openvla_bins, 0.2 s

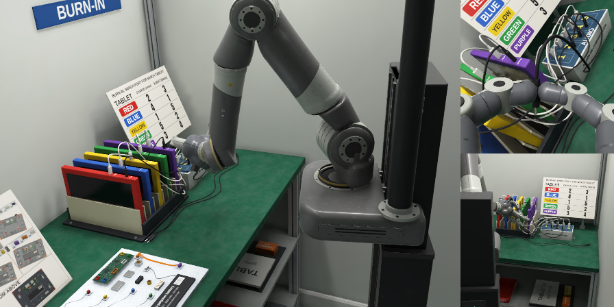R -135 -14 1546, -39 -5 92, 84 40 37, 0, tips 0 -13 158, 30 100 174, 0 11 161, -30 108 171. Base. Camera 854, -6 -91 -41

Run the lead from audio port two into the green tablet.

114 109 124 172 114 107 0 128 129 127 128 127 129 128 127 127 128 126 128 128 128 128
